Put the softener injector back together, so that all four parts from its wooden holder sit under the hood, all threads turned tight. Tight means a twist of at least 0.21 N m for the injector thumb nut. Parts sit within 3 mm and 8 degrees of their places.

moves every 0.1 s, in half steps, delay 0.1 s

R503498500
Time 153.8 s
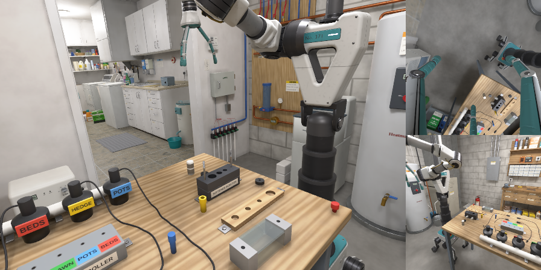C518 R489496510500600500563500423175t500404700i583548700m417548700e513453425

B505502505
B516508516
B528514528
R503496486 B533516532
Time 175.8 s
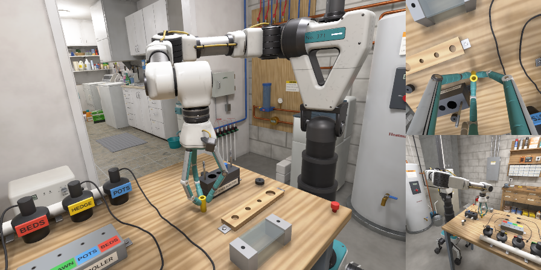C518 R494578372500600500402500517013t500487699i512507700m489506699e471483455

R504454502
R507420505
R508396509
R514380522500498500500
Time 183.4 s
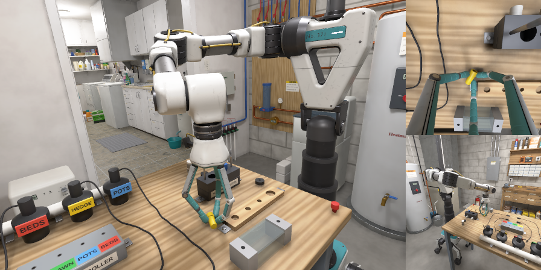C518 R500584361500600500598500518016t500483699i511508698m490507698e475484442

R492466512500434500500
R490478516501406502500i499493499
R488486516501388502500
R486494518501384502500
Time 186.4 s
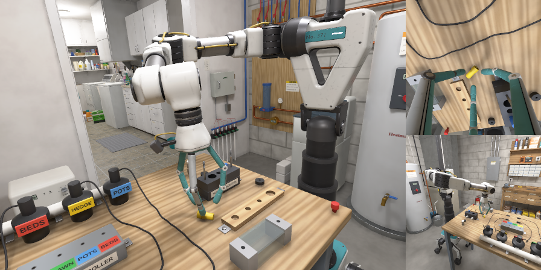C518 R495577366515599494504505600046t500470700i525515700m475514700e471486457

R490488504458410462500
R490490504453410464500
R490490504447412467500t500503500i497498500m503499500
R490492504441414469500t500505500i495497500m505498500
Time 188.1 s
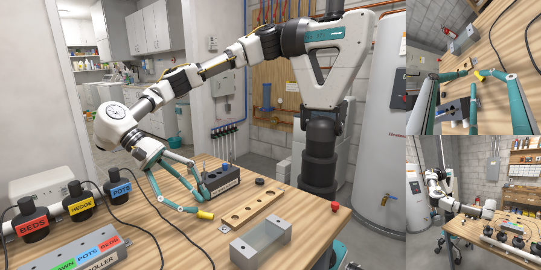C518 R492578366571567477437574521032t500478700i520511700m481511699e475514465

R500546494e514516464
R503530500e507508481
hold
R504504502
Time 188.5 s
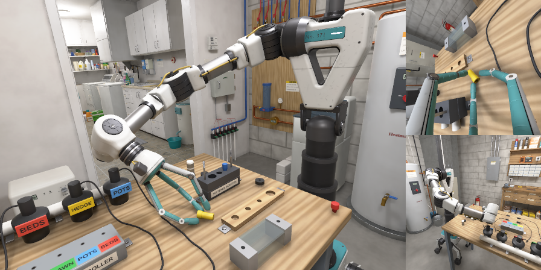C518 R492583365572567479436575518031t500478700i520511699m481511699e476515461

Rt500504499i497500500m502499500
Rt500506499i495499500m504499500
Rm504499500
Rt500504500i496499500m504499500
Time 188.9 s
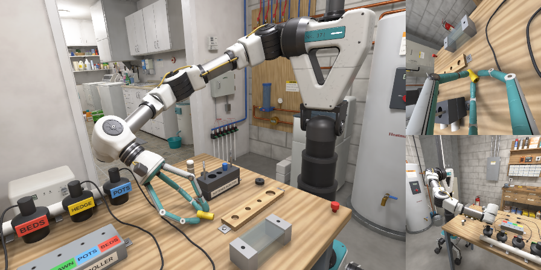C518 R492584366571567479436574518023t500482699i516508699m484508699e476515460

Rt500504500i496499500m503499500
R503498500t500504500i496499500m503499500
Rt500504500i500501500m499501500
Rt500504500
Rt500501500i497499500m502500500
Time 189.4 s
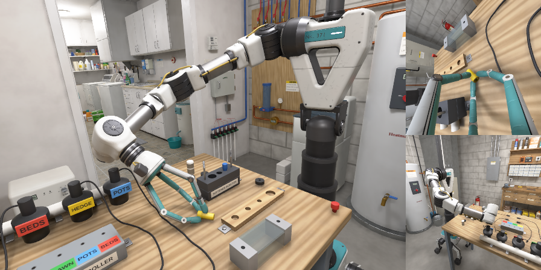C518 R492584366571567479436574519017t500488699i515508699m485508699e476515460

Rt500503499i492496498m508496498
hold
Ri494497498m506497498
Ri494498498
hold
Ri493498498
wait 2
R503482500t500504499m507498498
R503468500500500503500
R506458500503500516500
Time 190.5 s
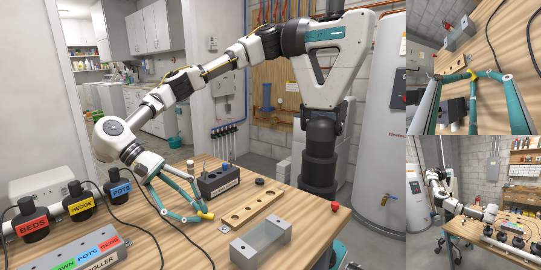C518 R492583366571567480436574519014t500489699i513507699m486507699e476515461

R511460501509500532500i492497498
R516466500514500549500
R517472498519500561500i492498498
R519478497520500568500m507498498
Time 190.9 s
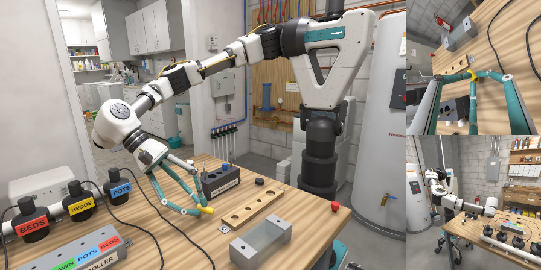C518 R492578366559579483424561522014t500489699i513507700m487507699e472505463

R519480497521500572500
R519484497521500572500
R520484498521500572500
R521486497521500572500
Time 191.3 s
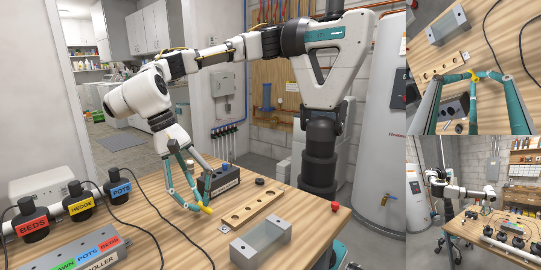C518 R492577366529595492408530526014t500490699i513507700m486507699e471495460

R521488497521500572500e523426405
R521490497521500572500
R520492498521500572500
R520492498521500572500
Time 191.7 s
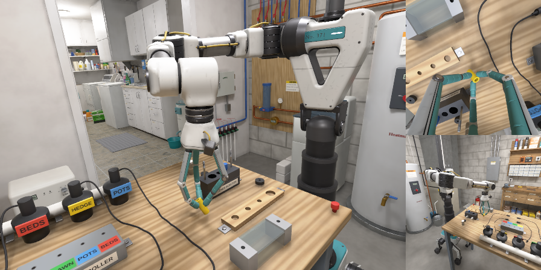C518 R493576367490599504404489527014t500490699i513507700m486507699e474483446

R520494498520500571500
R520502501515500556500
R517508501510500539500t500502499m507499498
R511510504
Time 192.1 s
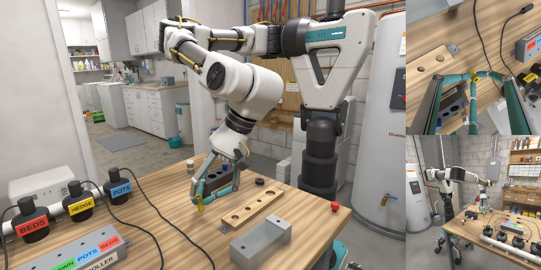C518 R493575367451586514417449524014t500490699i513507700m486507699e485478424

R505506503502500509500
hold
hold
hold
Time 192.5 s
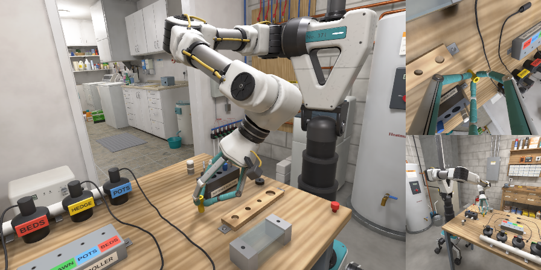C518 R494576367446583516420444523014t500490699i513507700m487507699e486478422

Ri492498497
R506502500501500504500
R510512496501500510500
R513518497502500511500
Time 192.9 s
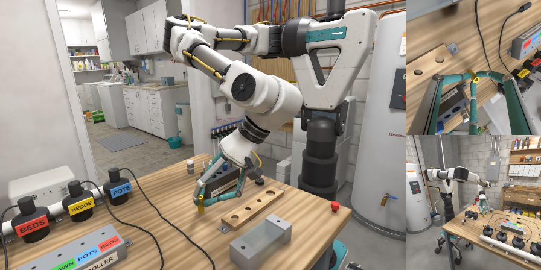C518 R494576368446582516421443523014t500490699i513507699m487507699e487478422

R510518496
R507512499
R503506500500500503500
Rt500501500i496499499m504499499
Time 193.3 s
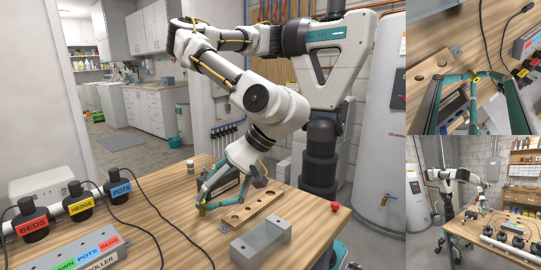C518 R495579367442580517423440522014t500490699i513507699m486507699e489480419

Rt500499500i500500501m500500501
Ri501500500m499501500
Rt500498500i501501500m499501500
Rt500497500i502501499m498501499
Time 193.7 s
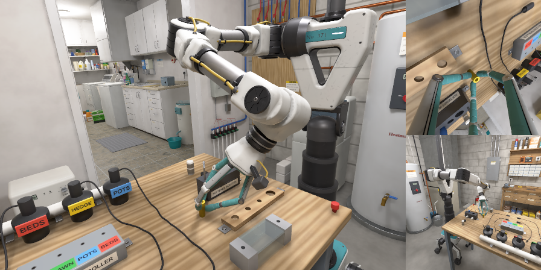C518 R495579367442579516424439523017t500489699i514507700m485508700e489480418

Rt500497500i502502500m498501500
Rt500492500i505503500m495503500
Rt500492500i503503500m497502500
hold
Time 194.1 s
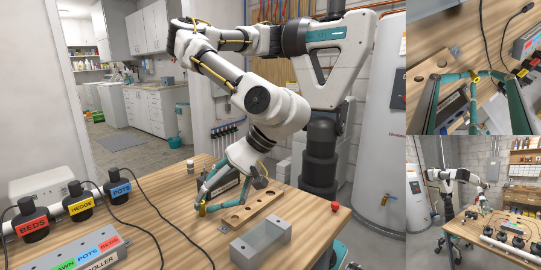C518 R494579367442580516424439523027t500482699i518510700m482510700e489480418

hold
R504494499t500499501
R509488498
R513482497
R517480495
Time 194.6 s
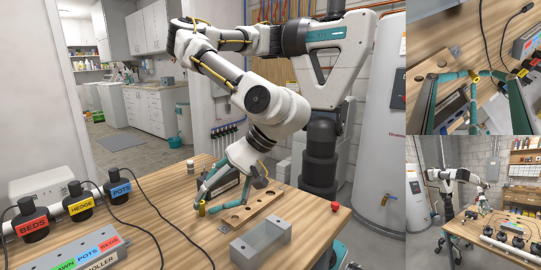C518 R495579367442580516424439523031t500478700i519511700m481511699e490480418

R516482497
hold
hold
hold
